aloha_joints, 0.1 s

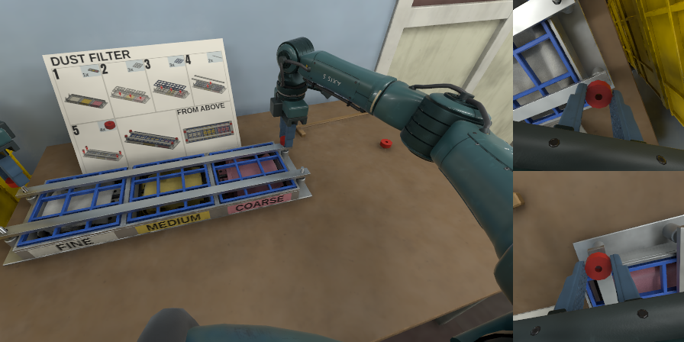R joints 80 31 -73 58 -104 95 119, 603 -259 75, 1 1 -100, -100 5 -1, 30. L joints 93 33 -97 43 -84 88 152, 617 351 93, -1 0 -100, 62 79 -1, 30. Torso joints 267. Base. Head -17 43. Camera 109 -24 460, 70 -22 -68, -29 -96 0
[1.615, 0.583, -1.694, 0.757, -1.469, 1.535, 2.644, 0.27, 1.393, 0.538, -1.269, 1.018, -1.810, 1.654, 2.070, 0.28, 0.267, 0.000, 0.000, 0.000, -0.299, 0.749]

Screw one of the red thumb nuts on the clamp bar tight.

[1.615, 0.583, -1.694, 0.757, -1.469, 1.535, 2.644, 0.16, 1.384, 0.536, -1.251, 1.021, -1.828, 1.663, 2.437, 0.23, 0.267, 0.000, 0.000, 0.000, -0.299, 0.749]
